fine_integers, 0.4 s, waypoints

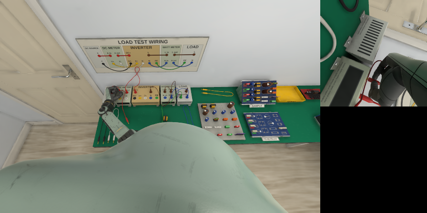R 586 478 79, 87 -39 -31, 42 91 3, 0, tips 21 45 128, 25 67 131, 8 55 75, -14 52 67. Base. Head 15 61. Camera 92 17 902, 46 12 -88, 26 -97 0
58607,47825,7887,4223,18491,-2662,0,2059,4507,12826,2459,6724,13150,830,5470,7543,-1363,5217,6684,0,0,0,2631,10722

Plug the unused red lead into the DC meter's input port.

58386,47517,6330,4194,18519,-2705,0,2597,7002,11134,3036,4219,11256,832,5468,7554,-1365,5144,6766,-5,0,1,2653,10722
